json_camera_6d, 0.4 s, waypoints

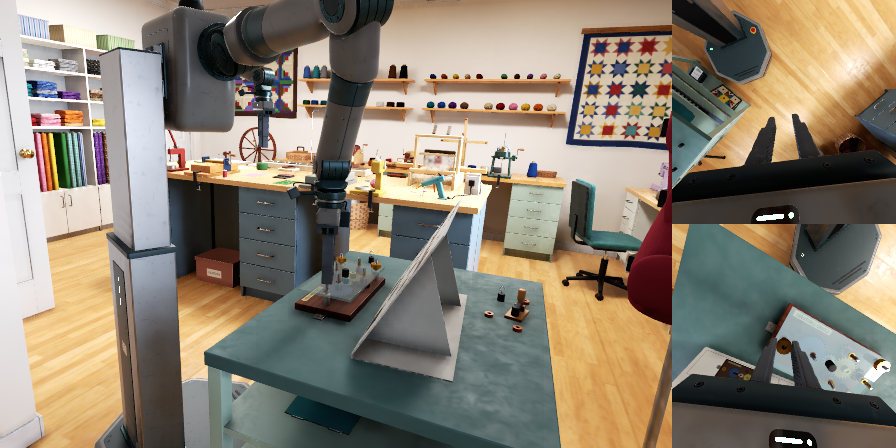R -20 121 977, -4 97 24, 6 -23 97, 27. L -292 -320 1686, -4 97 24, -46 -23 85, 31. Base. Camera 442, 4 -97 -24
{"right": {"position": [-0.020, 0.121, 0.977], "rotation": [-0.997, -0.056, 0.051, 0.063, -0.235, 0.970], "gripper": 0.027}, "left": {"position": [-0.292, -0.320, 1.686], "rotation": [-0.885, 0.073, -0.460, -0.464, -0.233, 0.855], "gripper": 0.031}, "base": [0.000, 0.000, 0.000]}

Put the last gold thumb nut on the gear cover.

{"right": {"position": [-0.019, 0.124, 0.978], "rotation": [-0.997, -0.056, 0.052, 0.064, -0.234, 0.970], "gripper": 0.000}, "left": {"position": [-0.293, -0.320, 1.686], "rotation": [-0.885, 0.074, -0.460, -0.464, -0.233, 0.855], "gripper": 0.031}, "base": [0.000, 0.000, 0.000]}
